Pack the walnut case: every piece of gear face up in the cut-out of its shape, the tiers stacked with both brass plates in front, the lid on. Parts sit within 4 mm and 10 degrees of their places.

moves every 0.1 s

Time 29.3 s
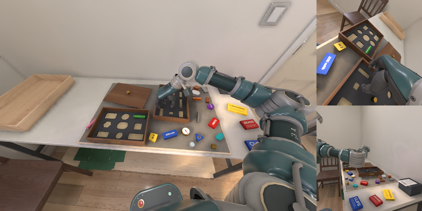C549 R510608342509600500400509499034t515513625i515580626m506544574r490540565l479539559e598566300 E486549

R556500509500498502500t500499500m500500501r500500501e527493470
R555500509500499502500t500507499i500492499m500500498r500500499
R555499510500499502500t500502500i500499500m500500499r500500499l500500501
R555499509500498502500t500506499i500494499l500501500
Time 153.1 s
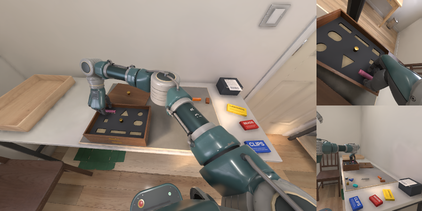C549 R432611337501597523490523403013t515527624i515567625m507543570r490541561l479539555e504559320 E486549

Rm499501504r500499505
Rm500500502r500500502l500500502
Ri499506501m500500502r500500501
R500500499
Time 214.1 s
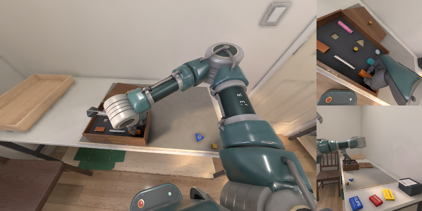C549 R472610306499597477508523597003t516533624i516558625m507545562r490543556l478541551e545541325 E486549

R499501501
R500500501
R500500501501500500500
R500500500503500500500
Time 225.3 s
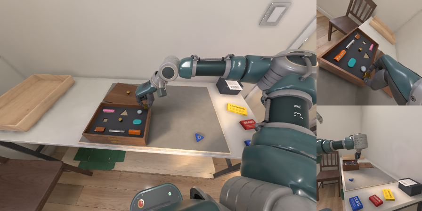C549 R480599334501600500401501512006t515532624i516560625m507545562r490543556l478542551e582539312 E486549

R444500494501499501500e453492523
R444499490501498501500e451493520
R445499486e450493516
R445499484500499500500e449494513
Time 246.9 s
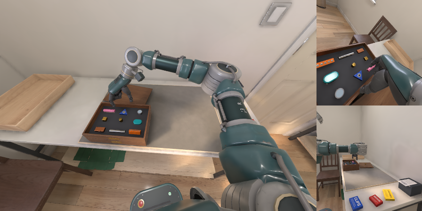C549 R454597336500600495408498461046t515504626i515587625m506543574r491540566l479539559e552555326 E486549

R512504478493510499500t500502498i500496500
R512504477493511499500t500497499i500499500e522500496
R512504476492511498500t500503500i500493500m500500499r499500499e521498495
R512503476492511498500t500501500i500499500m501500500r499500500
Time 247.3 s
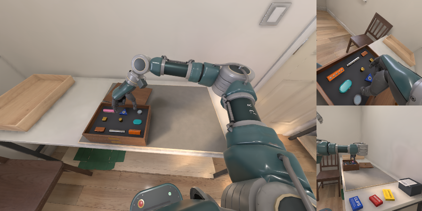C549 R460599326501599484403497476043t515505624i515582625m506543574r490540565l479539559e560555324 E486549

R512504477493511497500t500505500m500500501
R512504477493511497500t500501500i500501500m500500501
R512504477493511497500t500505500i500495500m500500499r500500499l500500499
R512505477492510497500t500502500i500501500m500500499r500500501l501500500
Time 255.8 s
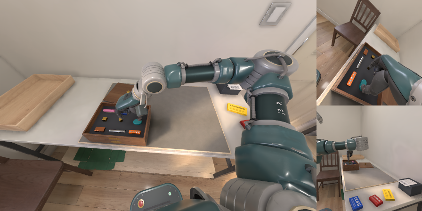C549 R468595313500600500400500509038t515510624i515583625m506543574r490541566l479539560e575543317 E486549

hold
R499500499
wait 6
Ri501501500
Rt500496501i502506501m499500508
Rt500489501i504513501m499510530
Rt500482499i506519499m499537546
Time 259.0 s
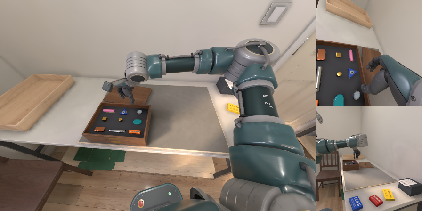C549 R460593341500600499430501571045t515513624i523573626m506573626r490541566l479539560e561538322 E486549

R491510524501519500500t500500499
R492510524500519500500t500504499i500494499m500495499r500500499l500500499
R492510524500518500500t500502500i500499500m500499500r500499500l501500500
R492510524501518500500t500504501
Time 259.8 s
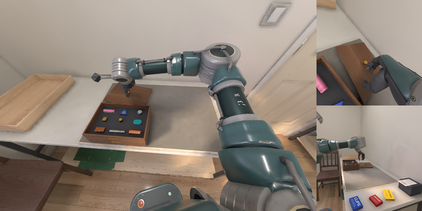C549 R454603362500600499477501597031t515523624i523569625m506569625r490540566l479539559e542541325 E486549

R491509525501519500500
R492510524501519500500
R492509524500518500500
R492509523500518500500
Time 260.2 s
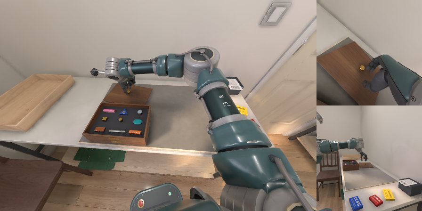C549 R450607373500600499505501600034t515523624i524571625m506572625r490540566l479539560e530544326 E486549

R492508521501517500500
R493507517501514500500
R496505511501509500500
R498503506501505500500
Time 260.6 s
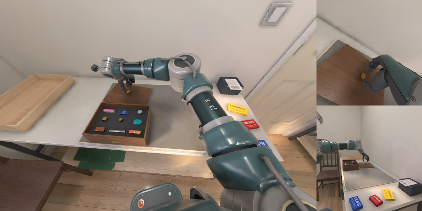C549 R448610381500600499525501597034t515523624i524571625m506572625r490540566l479539560e519548324 E486549

hold
R500499500500501500500
hold
hold
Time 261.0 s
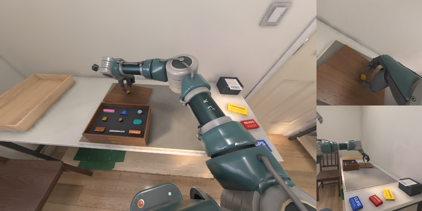C549 R448610382500600499527501596034t515523624i524571625m506572625r490540566l479539560e518549324 E486549

hold
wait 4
R500505499
R500512499e496505500
R500518499500499499500
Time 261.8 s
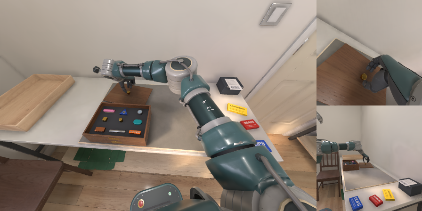C549 R448614382500600499527501596034t515523624i524571625m506572625r490540566l479539560e518550324 E486549

R500520499
R500520499
R500514499
R499507499
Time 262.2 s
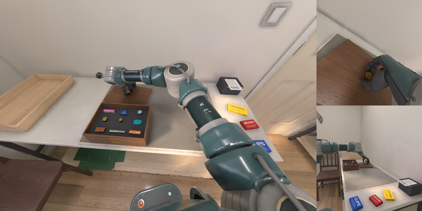C549 R448621382501600499526501597034t515523624i524571625m506572625r490540566l479539560e517554324 E486549

hold
hold
Rt500503500i500497500m500497500
Rt500505500i500495500m500495500
Rm500495500
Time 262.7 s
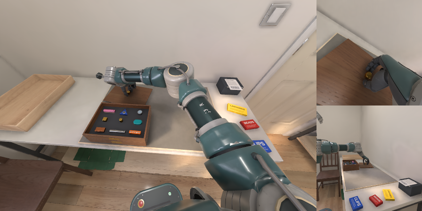C549 R448621382500600499526501597028t515526624i524568625m506568625r490540566l479539560e517555324 E486549

Rt500505500i500495500m500495500
Rt500505500i500495500m500495500
R500500499i500495500m500495500
Rt500505500i500495500m500495500
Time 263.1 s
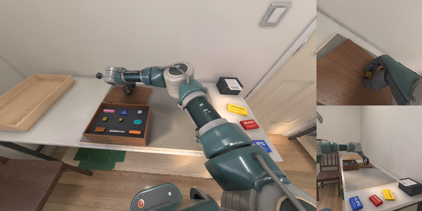C549 R448621382500600499526501597018t515530625i524562626m506562625r490540566l479539560e517555324 E486549

Rt500505500i500495500m500495500
Rt500501500i500499500m500495500
Rt500506498i500497499m500498499
Rt501511496i499495498m500496497r500501498l500500498
Rt501517494i499493497m500495496r500500497l500500497
Rt501515496m500494497
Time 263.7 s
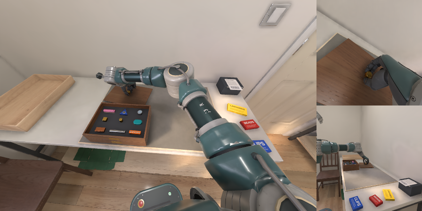C549 R448621382500600499526501597014t515532624i524561625m506560625r490540564l479539558e517555324 E486549

Rt501515496i499493498r500500497l501500497
Rt501514496r500500497
Ri498492498m500493497l501501498
Rr500500497l500500498
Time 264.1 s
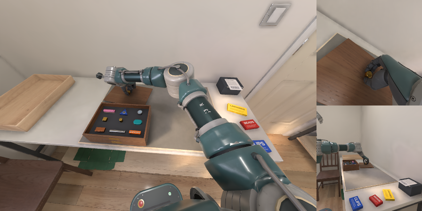C549 R448621382500600499526501597013t515532624i524561625m507560625r490540560l479540554e517555324 E486549

hold
R500498498r500501497l500500498
R500495498
R500491499
R499488499r499501499l500501499
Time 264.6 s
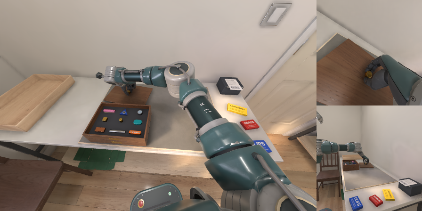C549 R448620381500600499526501597013t515532624i524561625m507560625r490541557l479540552e517554324 E486549

R499487499
R499487499
R500490499r500501499l500501499
hold
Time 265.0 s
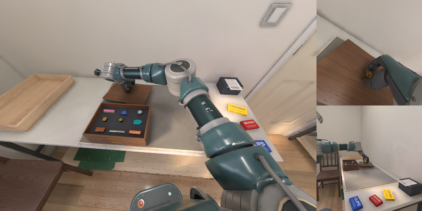C549 R448616382501600499526501597013t515532624i524561626m507560625r490541557l478541552e518552324 E486549

hold
hold
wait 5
R500492498
R500485498
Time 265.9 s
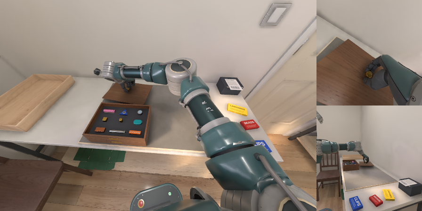C549 R448614381501600499526500597013t515532624i524561626m507560625r490542556l478541551e518552324 E486549

R500475499e499487499
R499468499e499484498
R499463498e499483498
R500463496e500482498
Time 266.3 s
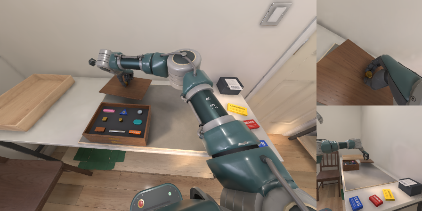C549 R448603382500600500526500597013t515532624i524561626m507560625r490542556l478541551e518545324 E486549

R501466490500499500500e504481498
R500470482
R501480468500497500500
R501490457500496500500
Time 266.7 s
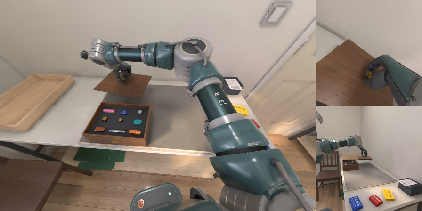C549 R449591372500600500523500597013t515532624i524561626m507560625r490542556l478541551e523537323 E486549

R503496452500496500500e516492501
R502498451500496500500e513492500
R502499450500496500500e510494500
R502500450499496500500e507496500
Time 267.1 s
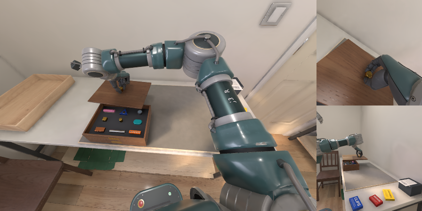C549 R450591354500600501518499598013t515532624i524561626m507560625r490542556l478541551e529534324 E486549

R502499450499496499500e503495499
R502499450499496499500e500494498
R501499450500496500500e498495498
R501500452500496500500e496497499
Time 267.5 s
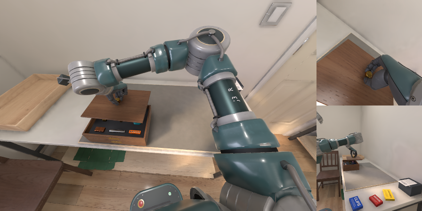C549 R451591332500600501511499599013t515532624i524561626m507560625r490542556l478541551e530531323 E486549

R501505460499496500500e493500499
R501512471499497499500e493503500
R500515483
R499513492
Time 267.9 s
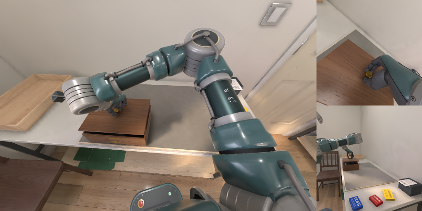C549 R452596321501600500508500600013t515532624i524561626m507560625r490542556l478541551e527532323 E486549

R500507497
Rt502513496r500501499
hold
R499498499
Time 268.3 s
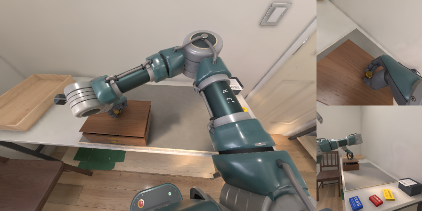C549 R452597321501600500508500600013t516532624i524561626m507560625r490543556l478541551e527533323 E486549

hold
hold
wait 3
R497499500
R493499502499499501500
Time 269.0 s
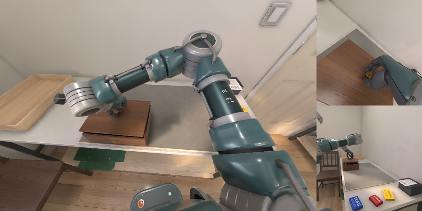C549 R451597321501600500508500600013t516532624i524561626m507560625r490543556l478541551e526534323 E486549

R489500505498499501500
R487500506498499501500
R487500505498499501500
R491499503
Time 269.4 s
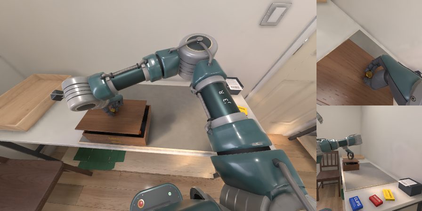C549 R446598324499600496506504600013t516532624i524561626m507560625r490543556l478541551e525535323 E486549

R495498501500499500500
R498498499500499500500
hold
hold
hold
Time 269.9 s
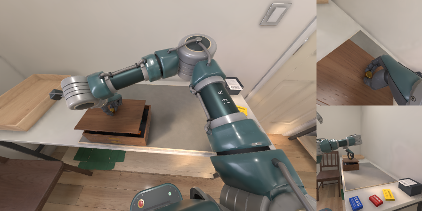C549 R445598324499600496505504600013t516532624i524561626m507560625r490543556l478541551e524535323 E486549

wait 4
R504498497
R508499495
R512499492
R514498490
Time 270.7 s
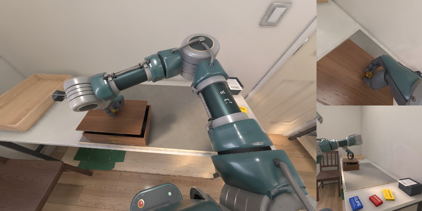C549 R448598323499600496505504600013t516532624i524561626m507560625r490543556l478541551e526535324 E486549

R513498491500501500500
R510498493
R505499496
hold
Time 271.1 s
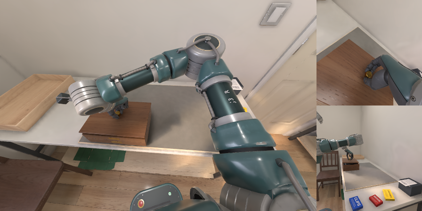C549 R453598320499600496506504600013t516532624i524561626m507560625r490543556l478541551e529535324 E486549

hold
hold
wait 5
R499502498500500499500
R498505498500499499500
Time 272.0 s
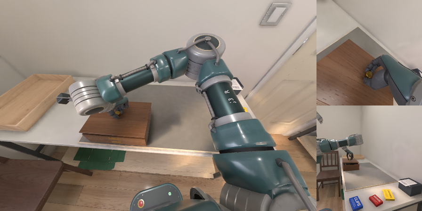C549 R453598320499600496506504600013t516532624i524561626m507560625r490543556l478541551e529535324 E486549

R498507499e498502500
R498506500t500513496m499494498e499501500
R498503501
R497500502
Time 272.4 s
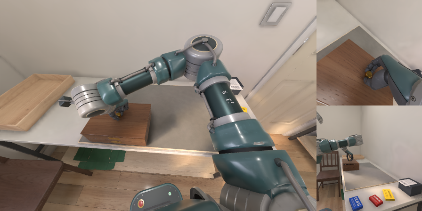C549 R452601320500600496505504600013t516532624i524561626m506560625r490543556l478541551e528536324 E486549

R497500503
R497501502501500501500
R498503500502500501500
R499503498502500501500
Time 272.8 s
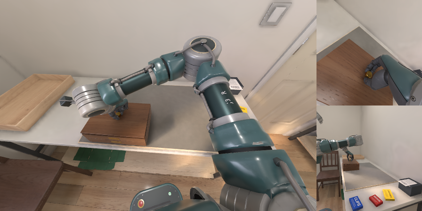C549 R451602322499600497506503600013t515532624i523561626m506560625r490543556l478541551e528537324 E486549

R499502498502500501500
hold
hold
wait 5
R499500499t501511497i500493498m500496498
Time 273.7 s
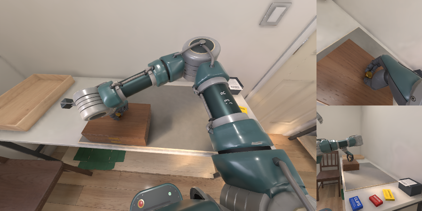C549 R451603322498600499506501600013t515532624i524560625m506559625r490543556l478541551e528537324 E486549

Rt500504499i500497499m500498499
Rt500499500i500501500m500501500
Rt500499500i499502500
Rt500499500i499503500m500502500
Rt500498500i500503500m500503500
Rt500495500i500506500m500507500r500500501l500500501
Rt500490500i500512500m500514500r500499504l500500503
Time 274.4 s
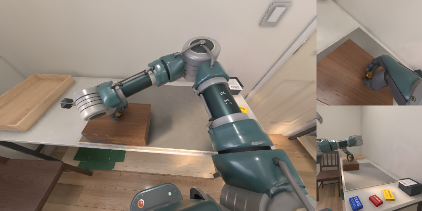C549 R451603322498600498505502600019t515529625i523563625m506562625r490543556l478541551e528537324 E486549

Rt500490500i500515500m501516500r500497505l500499503
Ri500514499m501511500r500498506l501498506
Ri501509499m501507500r500499503l500499503
Ri501500500r500500502l500500503
